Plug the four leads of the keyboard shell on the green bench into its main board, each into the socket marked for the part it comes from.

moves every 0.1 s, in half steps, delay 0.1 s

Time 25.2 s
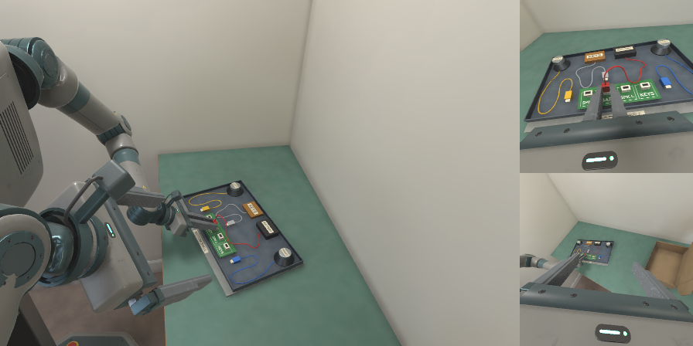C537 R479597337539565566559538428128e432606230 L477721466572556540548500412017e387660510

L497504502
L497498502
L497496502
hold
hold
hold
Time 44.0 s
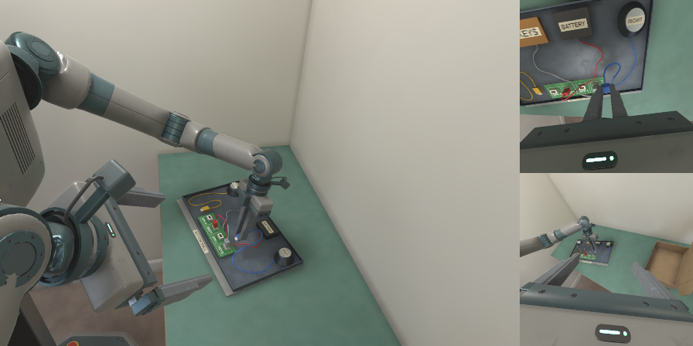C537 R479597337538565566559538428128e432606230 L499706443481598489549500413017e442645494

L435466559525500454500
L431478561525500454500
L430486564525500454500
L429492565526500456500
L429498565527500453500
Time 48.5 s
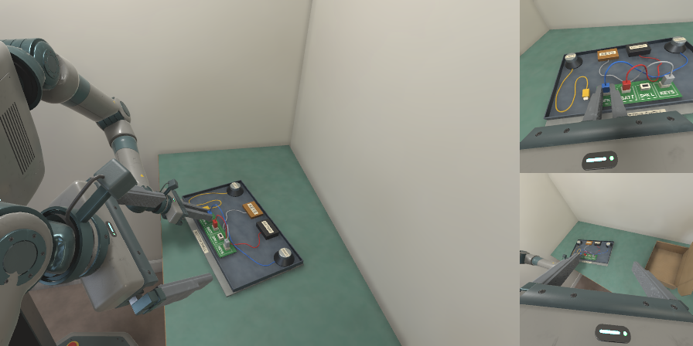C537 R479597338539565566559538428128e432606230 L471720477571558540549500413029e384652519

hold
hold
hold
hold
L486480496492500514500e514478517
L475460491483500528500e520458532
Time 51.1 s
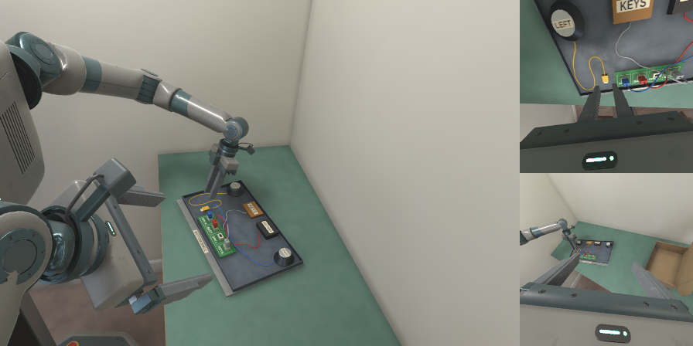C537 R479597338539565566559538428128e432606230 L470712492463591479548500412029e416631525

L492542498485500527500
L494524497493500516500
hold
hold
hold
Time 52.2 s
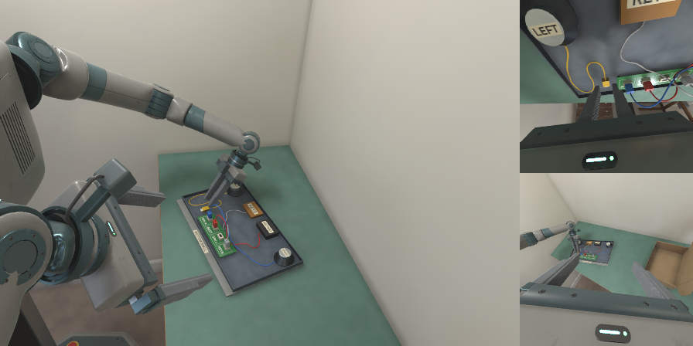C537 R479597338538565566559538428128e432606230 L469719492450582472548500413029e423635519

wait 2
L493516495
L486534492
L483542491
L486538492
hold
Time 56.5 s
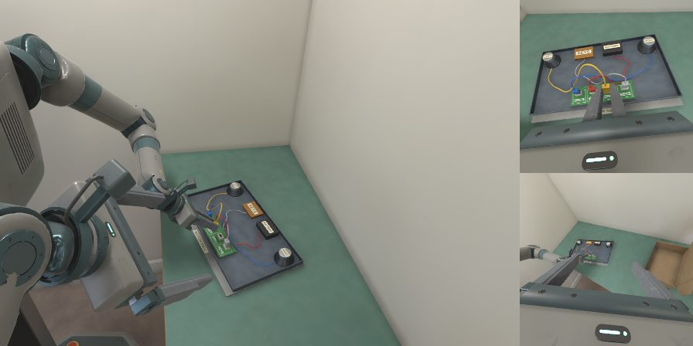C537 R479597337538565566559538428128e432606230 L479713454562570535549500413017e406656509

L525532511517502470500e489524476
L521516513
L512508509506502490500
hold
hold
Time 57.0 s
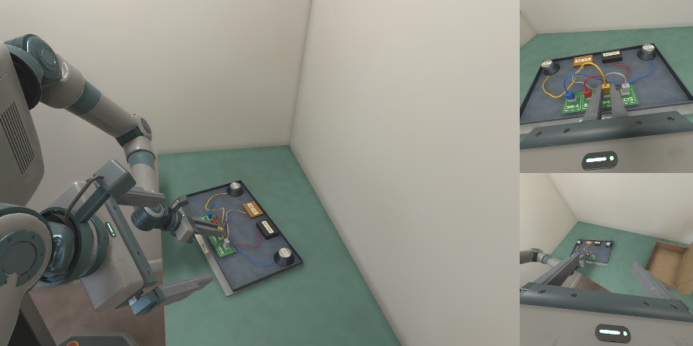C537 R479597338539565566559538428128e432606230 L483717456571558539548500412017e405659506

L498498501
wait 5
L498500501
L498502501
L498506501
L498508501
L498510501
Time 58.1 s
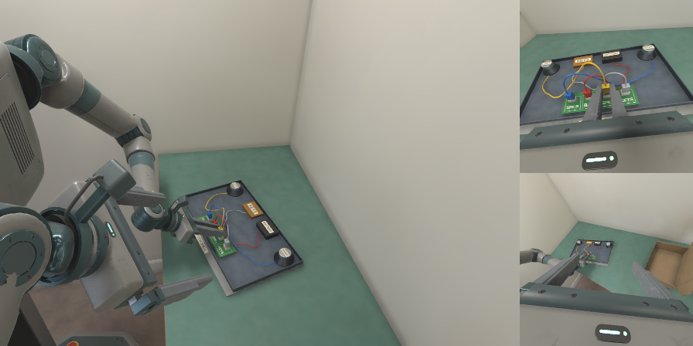C537 R479597337539565566559538428128e432606230 L483717456571558539548500412017e404659506

L498510501
L498512501
L496514500
L496516500
L496520500
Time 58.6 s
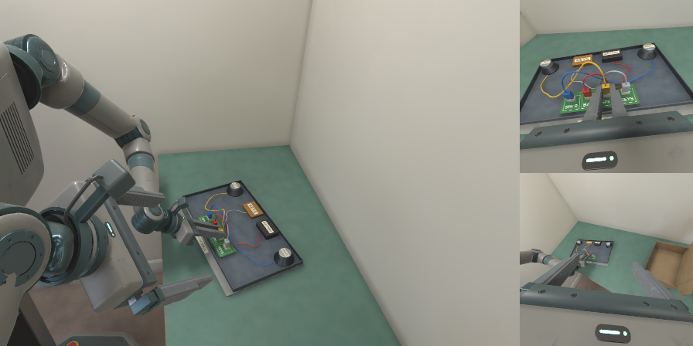C537 R479597337539565566559538428128e432606230 L483719456572557540548500413017e404660505

L497522499
hold
L497512499
hold
hold
hold
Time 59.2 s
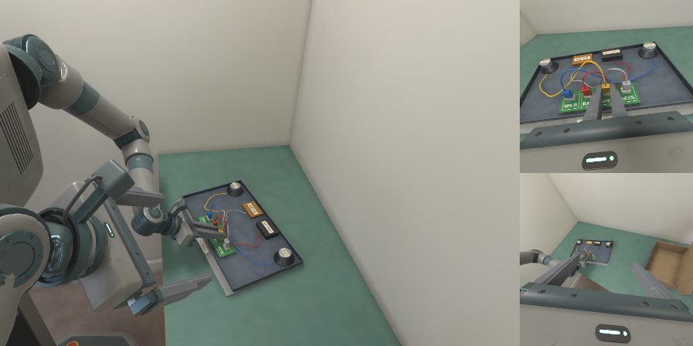C537 R479597337539565566559538428128e432606230 L483720456572556540549500413017e404661505

L497504499
L497496499
hold
L497494499
hold
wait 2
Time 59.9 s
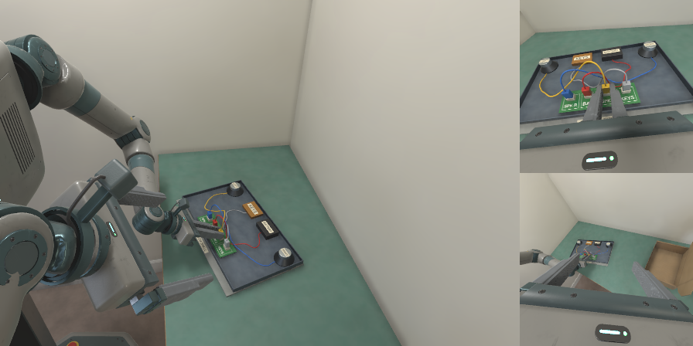C537 R479597338538565566559538428128e432606230 L483720456571558540548500413017e404660505

hold
L497498499
hold
hold
hold
L498498501
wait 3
L498498501500500500512
hold
hold
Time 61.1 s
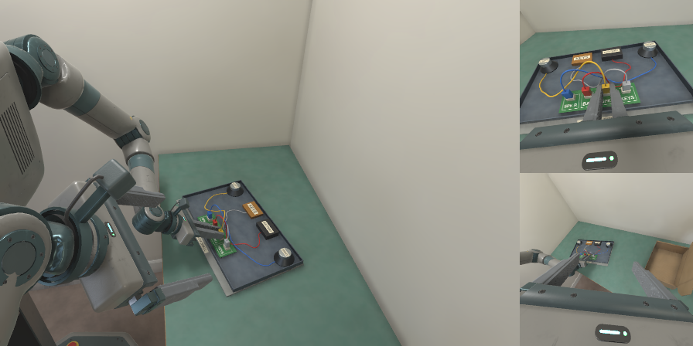C537 R479597337539565566559538428128e432606230 L483720456571558539548500412029e404660505

hold
L474476487497500506500
L449450474492500511500
L432418465487500521500e502488512
L429398464484500529500e515482515
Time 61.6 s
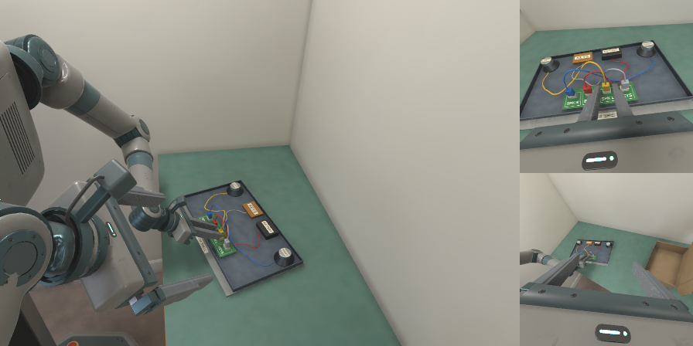C537 R479597338538565566559538428128e432606230 L478715453568563538548500412029e403660506

L439388468481500536500e533476514
L450388473480500539500
L465416483484500529500
hold
hold
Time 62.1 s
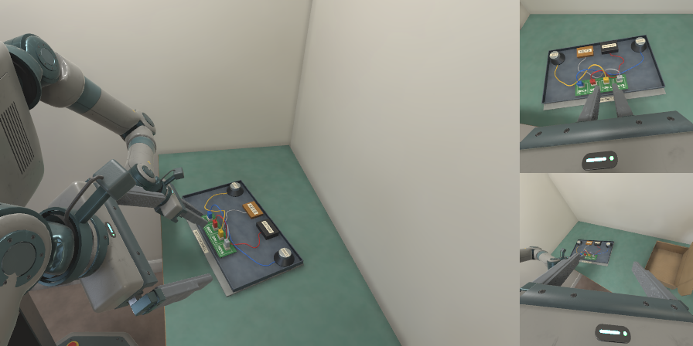C537 R479597337538565566559538428128e432606230 L469697448554579529548500412029e408656508

hold
hold
hold
hold
hold
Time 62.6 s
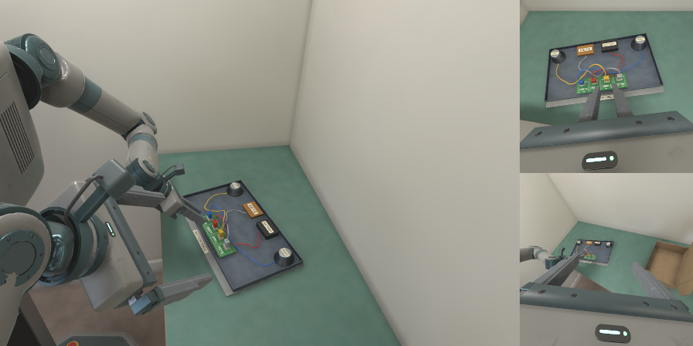C537 R479597338539565566559538428128e432606230 L469696448553580529548500412029e408656508

hold
hold
hold
hold
hold
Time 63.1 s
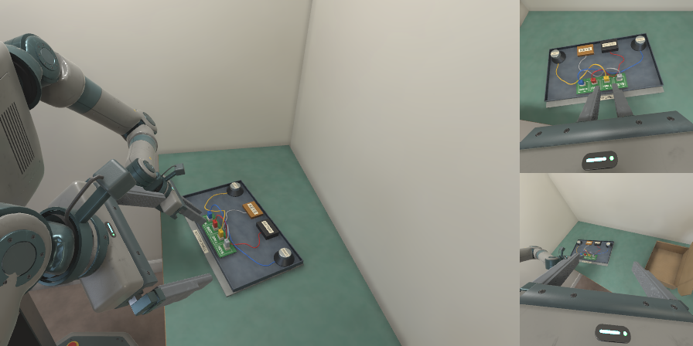C537 R479597337539565566559538428128e432606230 L469696448553580529548500412029e409656508

done
